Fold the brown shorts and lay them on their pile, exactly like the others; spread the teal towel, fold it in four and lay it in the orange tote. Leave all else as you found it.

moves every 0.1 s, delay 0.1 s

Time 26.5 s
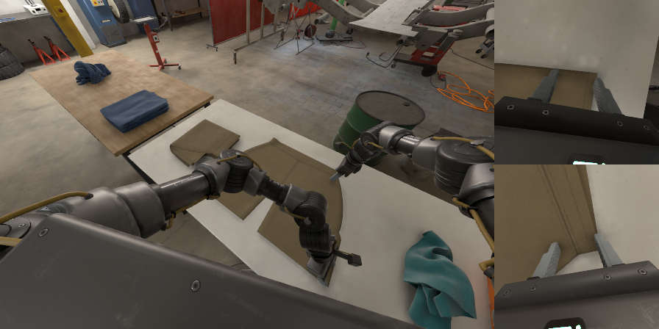C552 R606666363487599511563500578060e614566300 L569665263539586469438500422060e491596319 E515552

hold
R500502500500500500492 L500502500500500500492
hold
hold
hold
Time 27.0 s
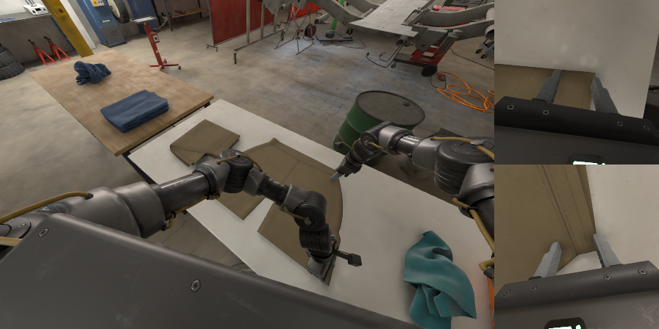C552 R606666363487599511563499578052e614566300 L569665263539586468438500422052e491596319 E515552

R500502499500500501492 L500502501500500500492
hold
hold
R500502500
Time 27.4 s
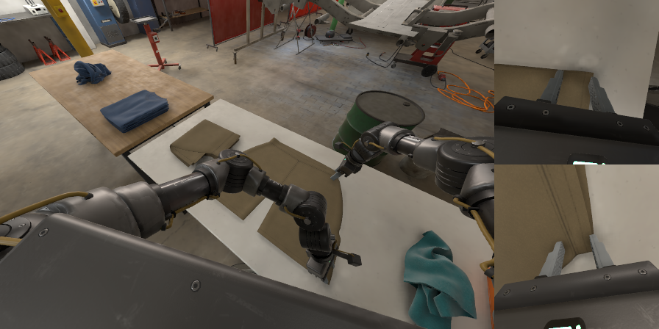C552 R606666363487598511563500578044e614566300 L569665263540586468437500422044e491596319 E515552

R500502500500500500493 L500502501501500501493
hold
hold
L500502501500500500500
